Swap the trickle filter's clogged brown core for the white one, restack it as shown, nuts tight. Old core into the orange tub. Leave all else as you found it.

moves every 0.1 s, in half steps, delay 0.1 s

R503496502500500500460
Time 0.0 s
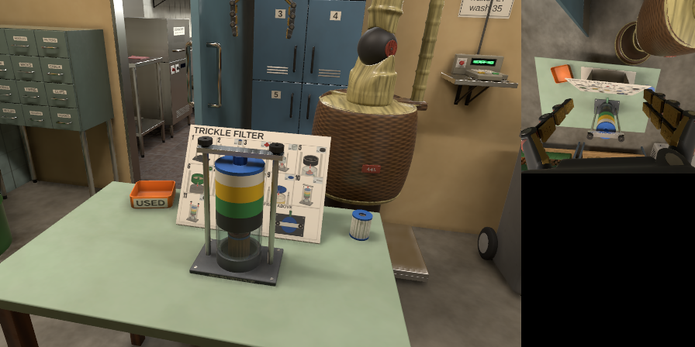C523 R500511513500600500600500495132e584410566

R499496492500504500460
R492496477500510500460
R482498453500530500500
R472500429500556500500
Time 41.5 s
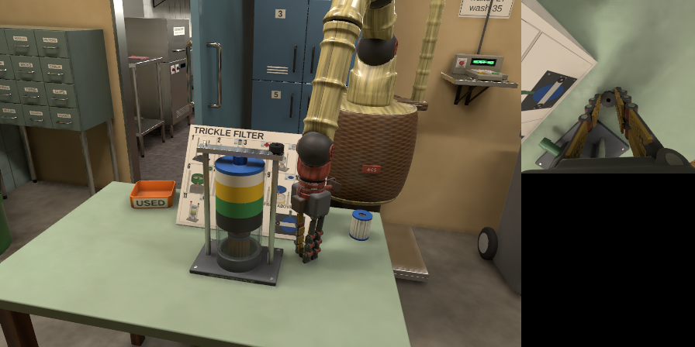C523 R533635446500600500560500420029e556475492

hold
R500490503
R500480503
R502454501500504500500
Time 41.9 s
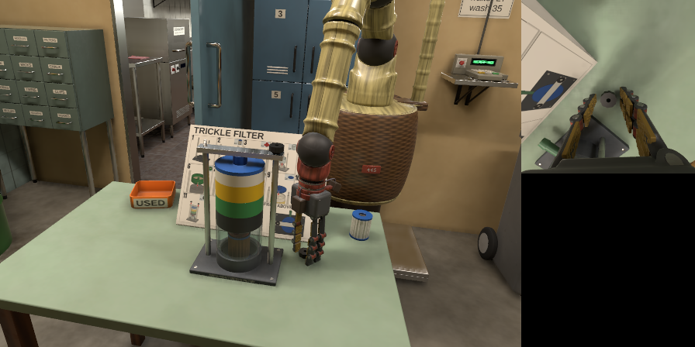C523 R533635446500600500560500420050e556475493

R502428501500510500500
R502404501500528500500
R502394501500550500500
R498388499502570501500
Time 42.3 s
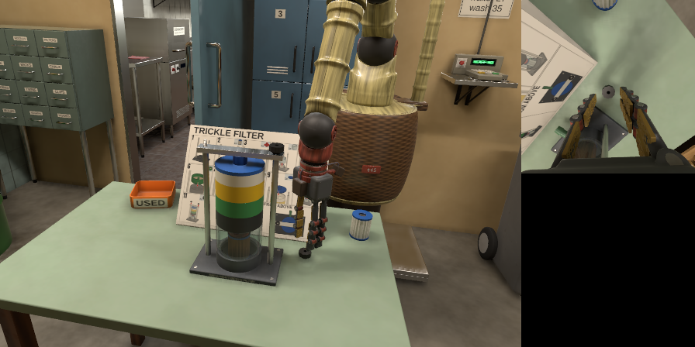C523 R533622447500600499551500414050e558464497

R498388499503584500500
R498388499501590498500
R497386498501592498500
R496386499501592498500
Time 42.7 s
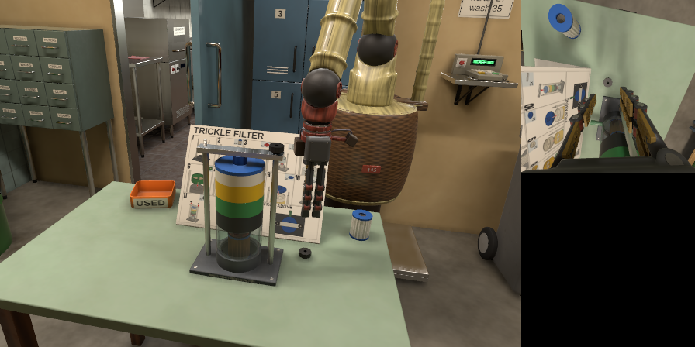C523 R532598446499600499495499400050e563448507

R495388497500592500500
R493388495502592501500
R491388496503592500500
R486388492501592498500
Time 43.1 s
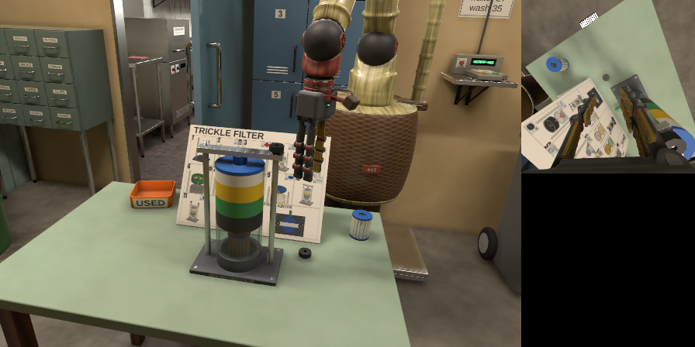C523 R531574445499600499432499426050e567436517

R481392489500590500500
R472402485500584500500
R464420482500578500500
R451454475501566498500
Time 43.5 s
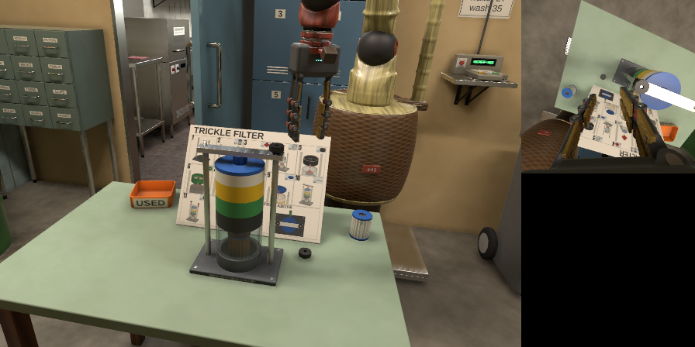C523 R526551443499600499401499484050e569429523

R440488470501554498500
R440520470502542501500
R450540477500530503500
R474550489499516502500
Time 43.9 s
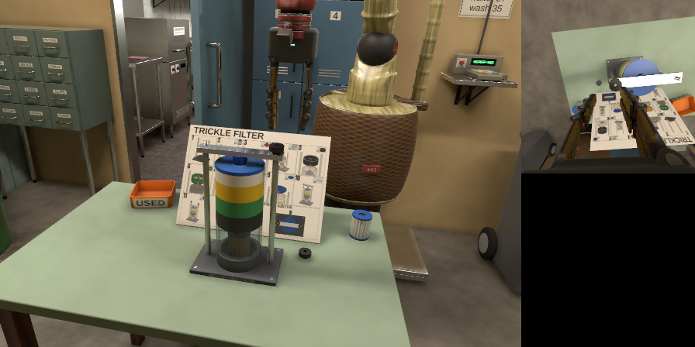C523 R514548437500600500404500527050e563433518

R494550498497506500500
R504536505
R504518505499500502500
R502504501
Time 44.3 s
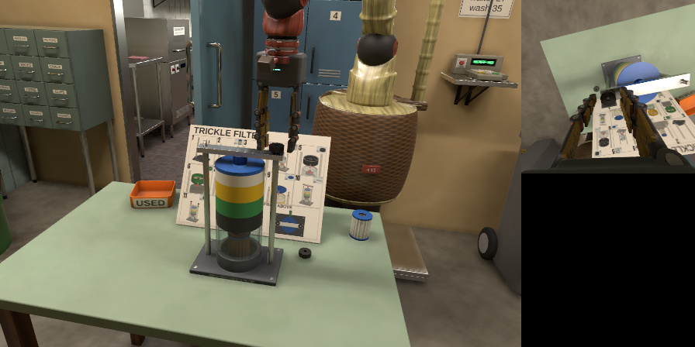C523 R510558435500600500406500534050e559439514

R502500501
hold
hold
hold
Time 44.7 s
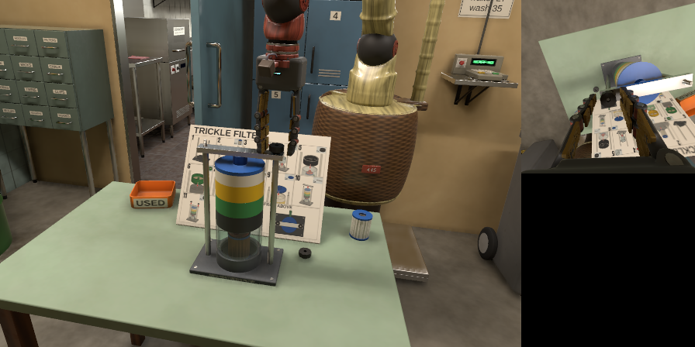C523 R510559435500600500406500534050e559439513

R502496501500498500470
hold
R502496501500498500500
R503496502500494500500
R503496502500470500500
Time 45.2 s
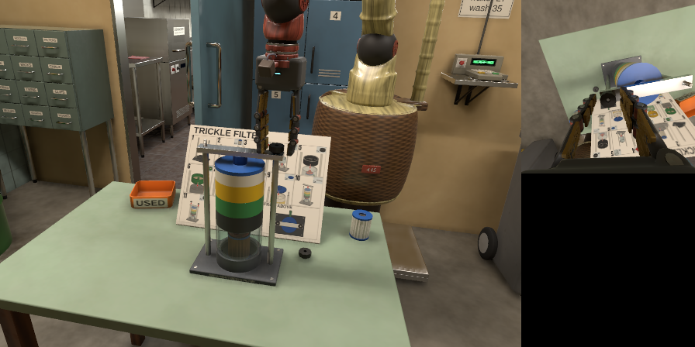C523 R510559435500600500405500532050e559439513

R502496501500440500500
R502496501500416500500
R502496501500400500500
R502496501498392499500
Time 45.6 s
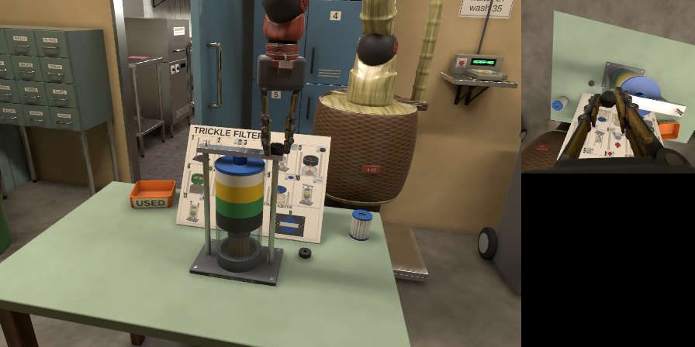C523 R510559435500600501401500483030e559439513

R502496501498392499500
R502496501500392500500
R502496501500392500500
R502496501500392500500
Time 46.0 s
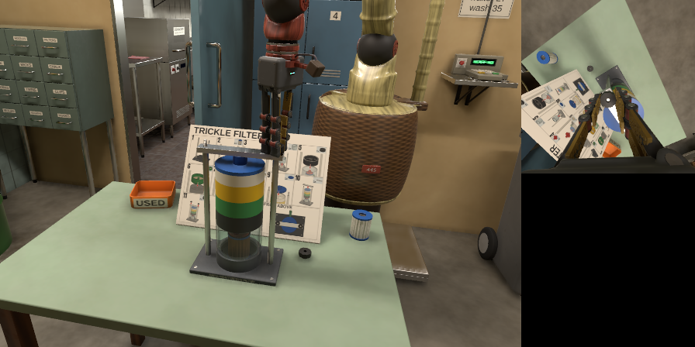C523 R510559435500600500445500417029e559439513

R500496500500392500500
R499496502500392500500
R499496502500392500500
R500496500500392500500
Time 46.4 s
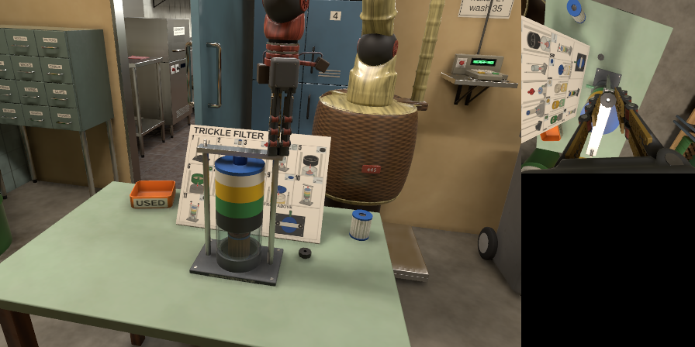C523 R510559435500600500523500403029e559439513

R500496500500392500500
R500496500500392500500
R498496499500392500500
R498496499500390500500
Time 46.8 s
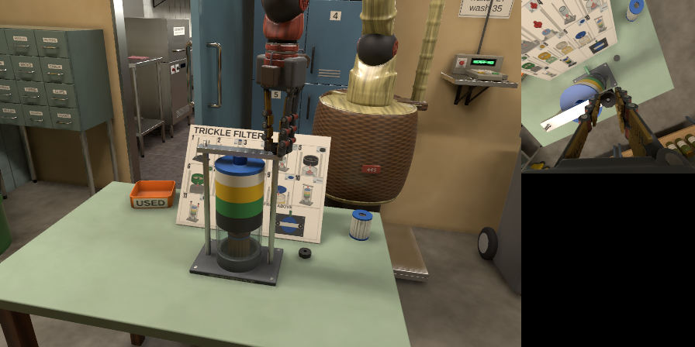C523 R510559435500600500587500450029e559439513

R498496499500390500500
R498496499499392502500
R500496500499392502500
R500496500499392502500
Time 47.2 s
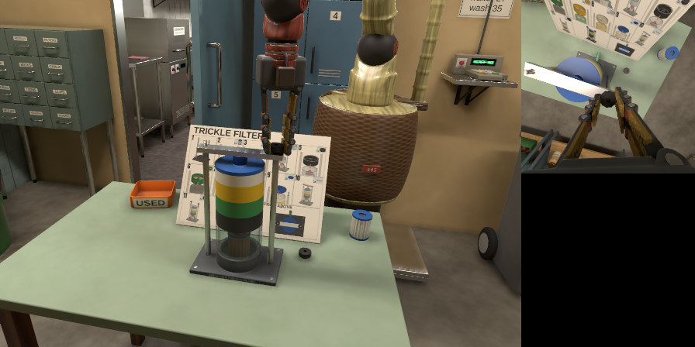C523 R510559435500600500595500530029e559440513

R498496499500392500500
R498496499500392500500
R500496497498392499500
R501496498498392499500
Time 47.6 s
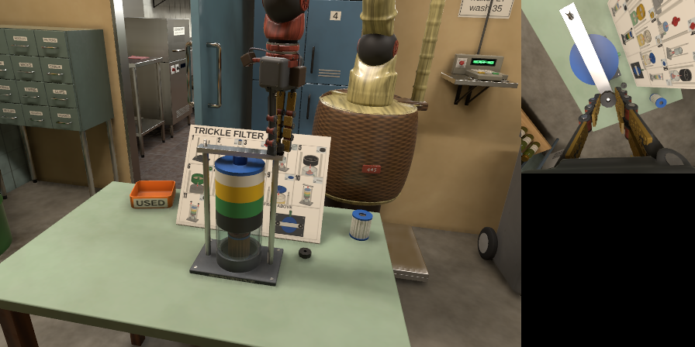C523 R510559435500600501543500590029e559440513

R501496498498392499500
R501496498500392500500
R501496498500394500500
R501496498500408500500
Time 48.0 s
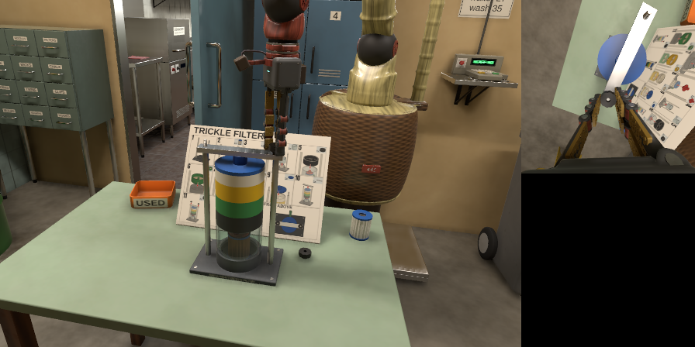C523 R510559435500600500464500593029e559440513

R501496498500426500500
R501496498500458500500
R501496498499486502500
Re495498489
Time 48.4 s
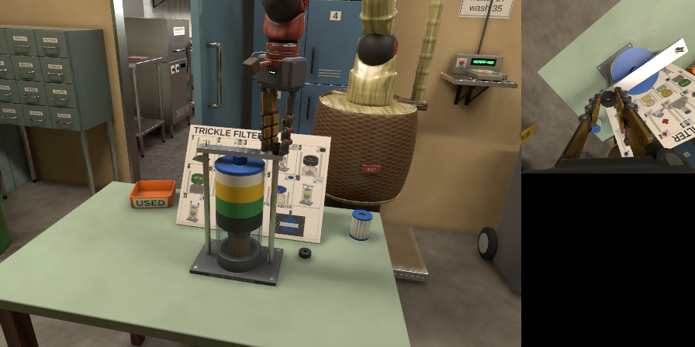C523 R510559435500600501427500569029e559440513

hold
hold
R500496497500500500511
R501496498500498500500
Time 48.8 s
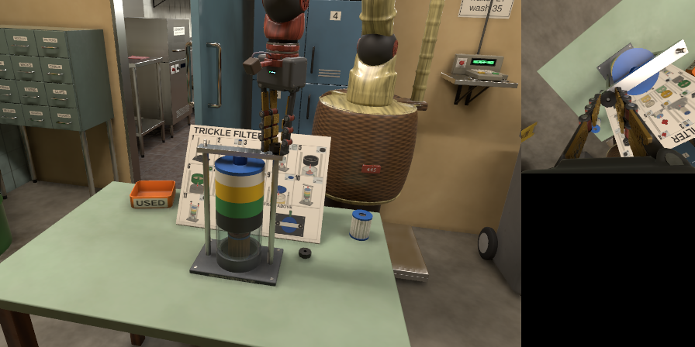C523 R510559435500600501427500568029e559439513

R501496498499498502500
R501496498499504502500
R501496498499528502500
R502496501499556502500
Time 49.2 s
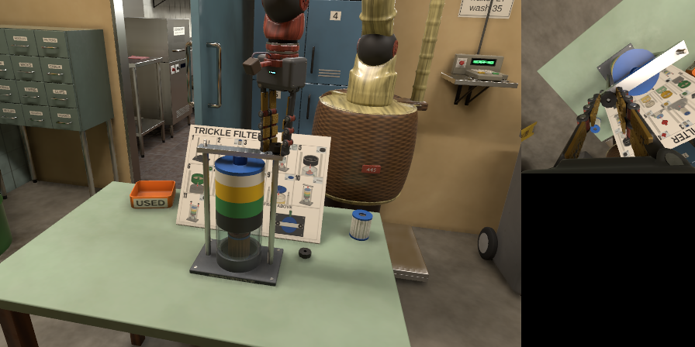C523 R510559435500600500428500570036e559439512

R502494504499580502500
R501494506499596502500
R502494504500602500500
R503496502500602500500
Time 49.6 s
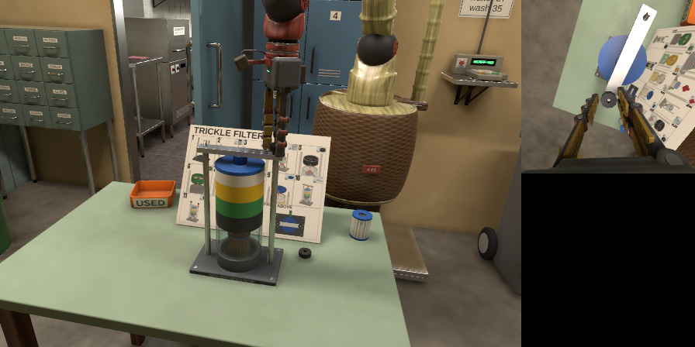C523 R510559435500600500483500599040e559439513

R502496501499602502500
R500498503499602502500
R502496504500602500500
R502496504500602500500
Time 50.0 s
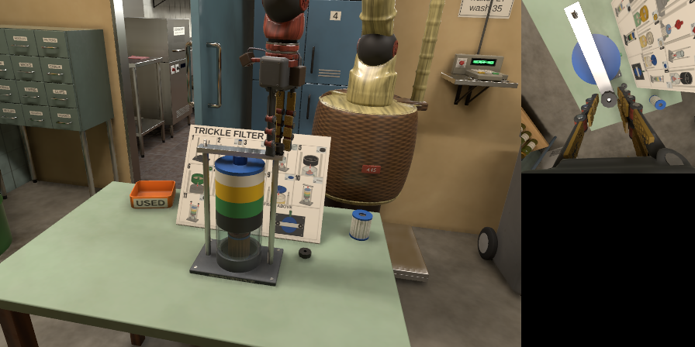C523 R510559435500600500557500582040e559439513

R500496503500602500500
R502496501499602502500
R503496502499602502500
R502496504500602500500
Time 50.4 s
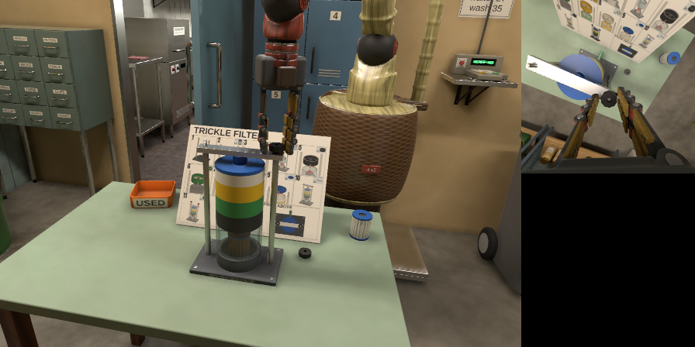C523 R510559435499600500598501519040e559439513

R502496504500602500500
R502496504500602500500
R503496502500602500500
R503496502499602502500
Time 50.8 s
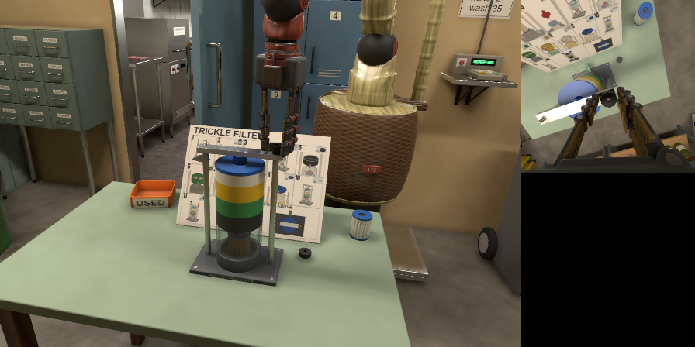C523 R510559435500600500583500445040e559439513

R503496502499602502500
R503496502500602500500
R503496502500604500500
R503496502500604500500
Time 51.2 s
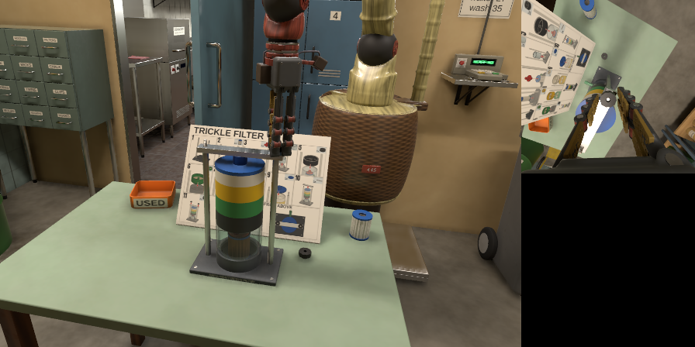C523 R510559435500600500521500402040e559439513

R503496502499602502500
R503496502499602502500
R503496502500602500500
R503496502500602500500
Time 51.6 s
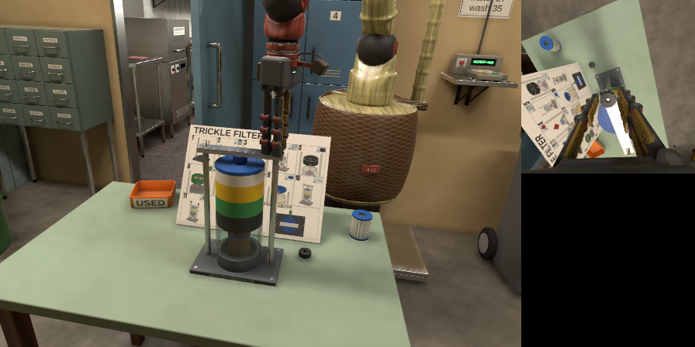C523 R510559435500600500446500416040e559439513

R502498501499602502500
R502496501499600502500
R503496502499586502500
R503496502500568500500
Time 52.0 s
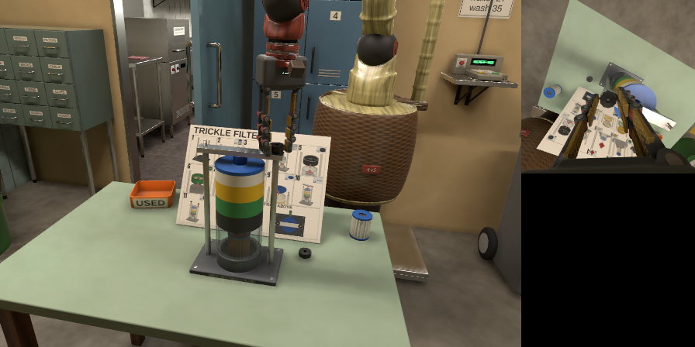C523 R510559435500600500403500476040e559439513

R503496502500540500500
hold
hold
hold
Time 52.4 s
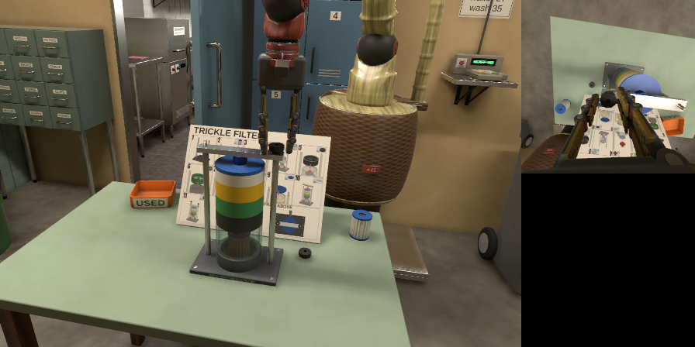C523 R510559435500600500400500500040e559439513

R503496502500498500481
hold
R500498503500498500500
R500498503500492500500
R502498504500468500500
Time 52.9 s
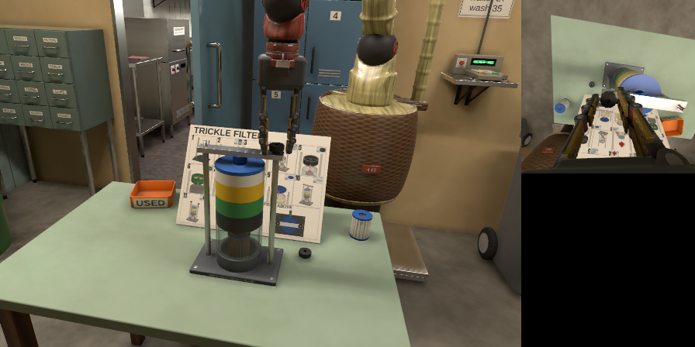C523 R510559435500600501400500498037e559439513

R503496502500440500500
R502496504500416500500
R502496504498400499500
R502496504498392499500
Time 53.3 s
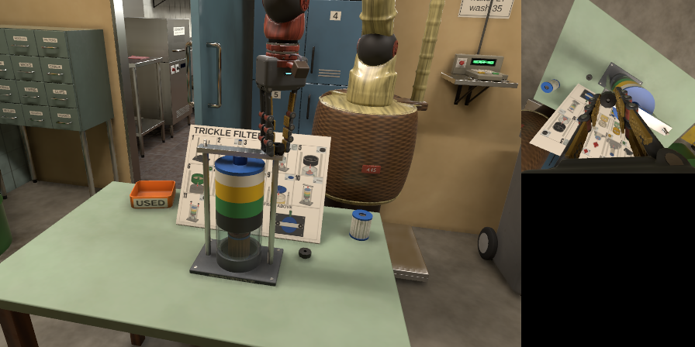C523 R510559435500600500413500451030e559439513

R502496504500390500500
R502496504500390500500
R500496503500390500500
R500496503500390500500
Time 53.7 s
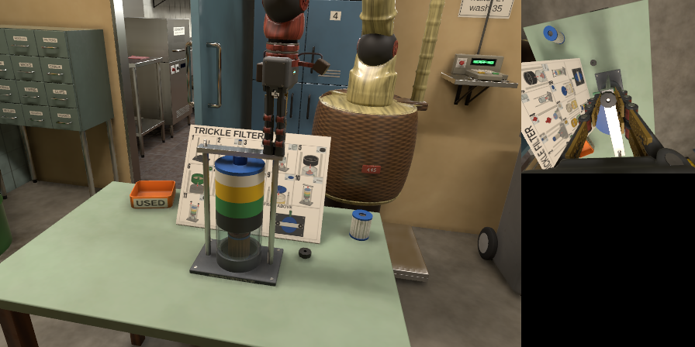C523 R510559435500600500478500402029e559439514

R500496503500390500500
R500496503500390500500
R500496503500390500500
R499496502500392500500
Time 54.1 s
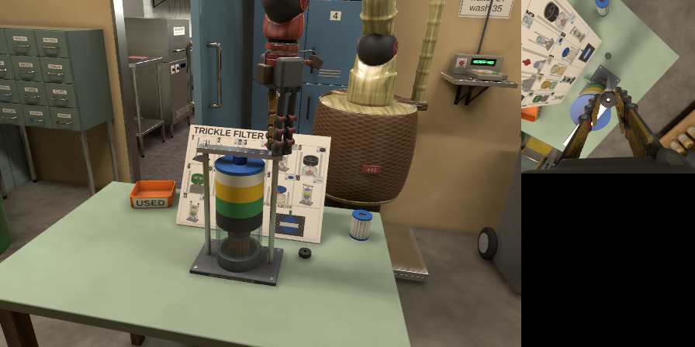C523 R510559435500600500557500418029e559439513

R499496502500392500500
R500496500500390500500
R500496500500390500500
R500496500500390500500
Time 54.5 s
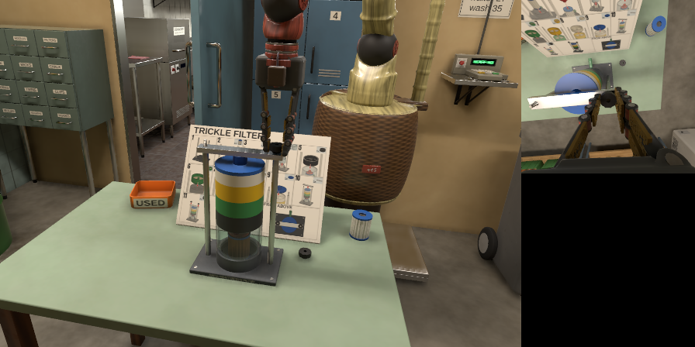C523 R510559435500600500599500487029e559439513

R500496500500390500500
R500496500500390500500
R500496500500390500500
R502496501500390500500
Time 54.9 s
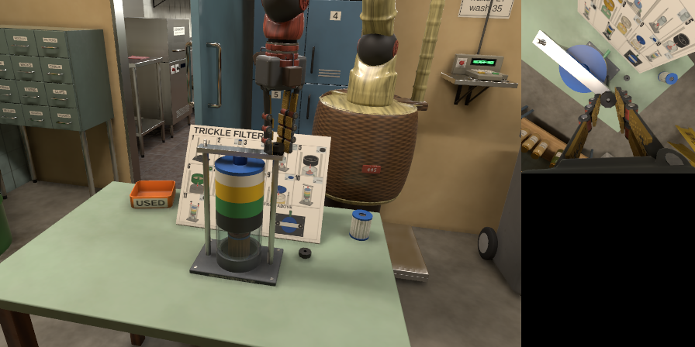C523 R510559435500600500577500564029e559439513

R502496501500392500500
R502496501500392500500
R502496501500390500500
R502496501501390498500
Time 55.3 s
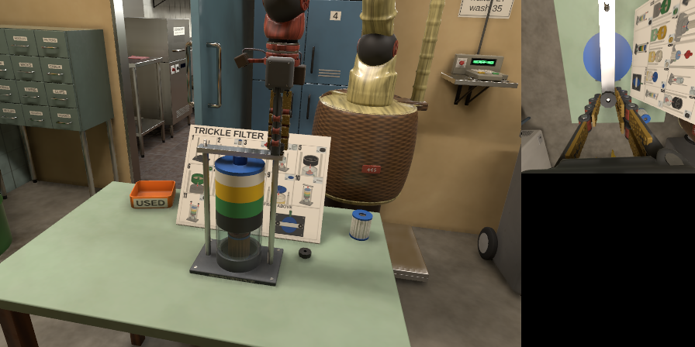C523 R510559435499600500505500600029e559439513

R502496501501392498500
R502496501500406500500
R502496501500426500500
R502496501500458500500
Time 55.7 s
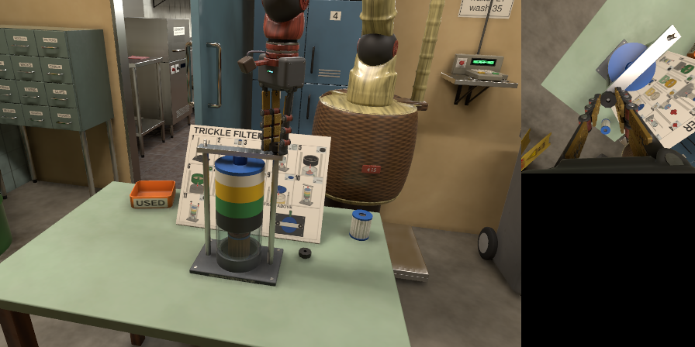C523 R510559435500600500436500577029e559439513

hold
R502496501500498500500
hold
hold
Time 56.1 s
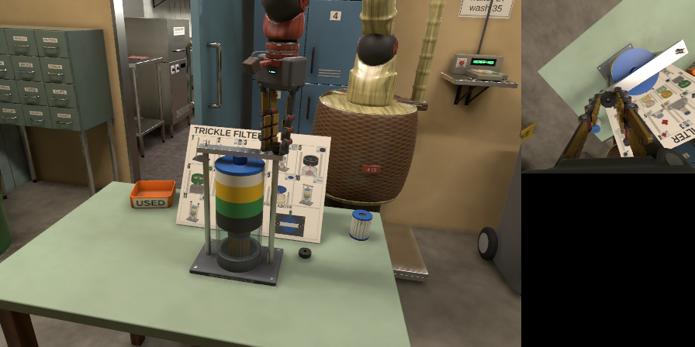C523 R510559435500600500427500568029e559439513

R502496501500500500511
R502496501500498500500
hold
R502496501499504502500
R502496501499528502500
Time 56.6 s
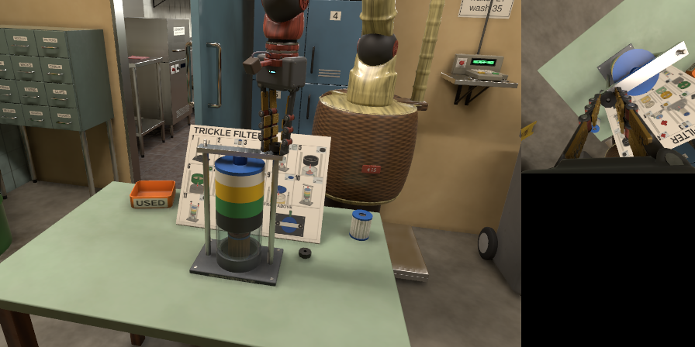C523 R510559435500600500426500567029e559439513

R503496502500556500500
R503496502500580500500
R502496501500596500500
R503496502500602500500
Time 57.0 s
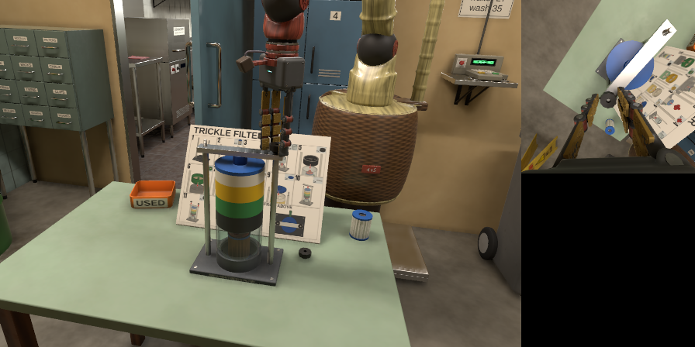C523 R510559435500600500456500590040e559439513

R502496504500602500500
R502496504499602502500
R500496503499602502500
R502496501500602500500
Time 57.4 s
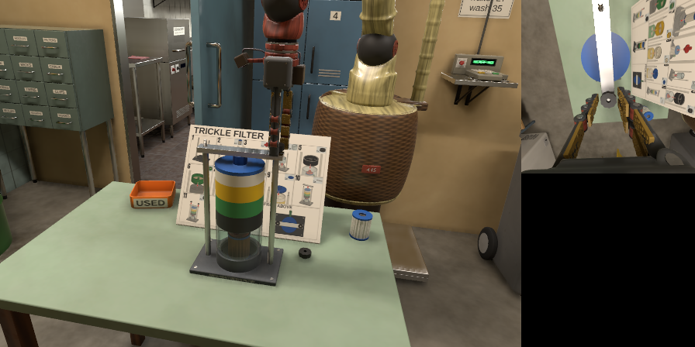C523 R510559435500600500531500595040e559439513

R502496501500602500500
R500496503500602500500
R502496504500602500500
R502496504500602500500
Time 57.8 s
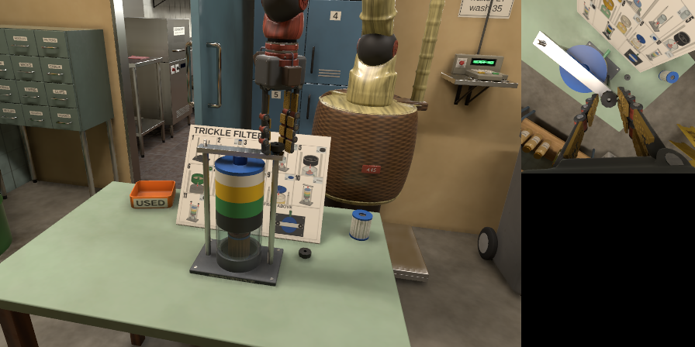C523 R510559435500600500589500546040e559439513

R503496502500602500500
R503496502500602500500
R503496502500602500500
R502496504499602502500
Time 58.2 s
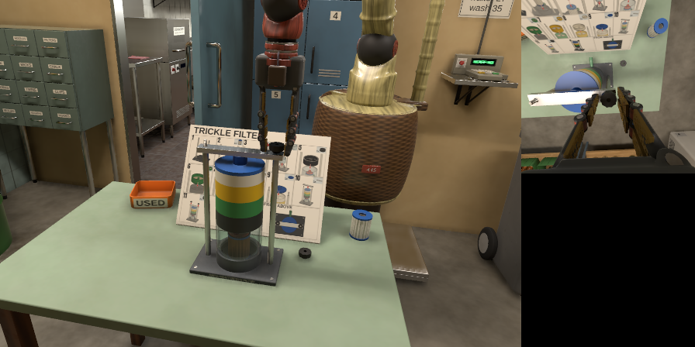C523 R510559435500600500596500471040e559439513

R502496504499602502500
R505496503500602500500
R503496502500602500500
R502496501500602500500
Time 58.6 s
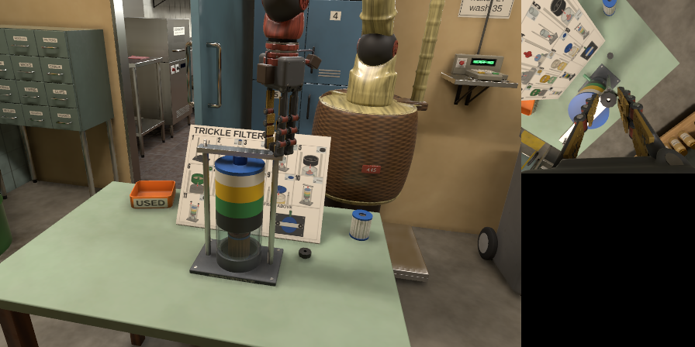C523 R510559435500600500548500412040e559439514

R503496502500602500500
R503496502500604500500
R503496502499604502500
R503496502499602502500
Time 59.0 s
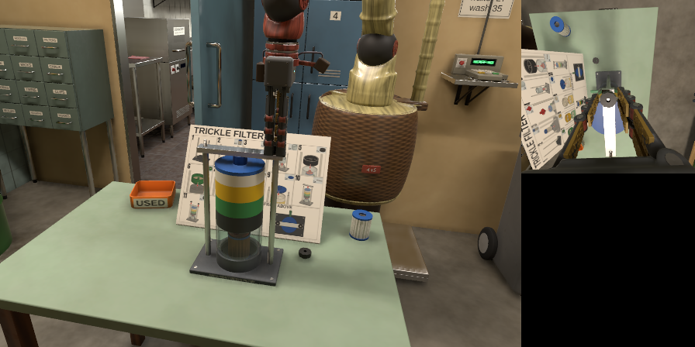C523 R510559435500600500472500404040e559439513

R503496502500602500500
R502496501500602500500
R502498501500600500500
R503498502499586502500
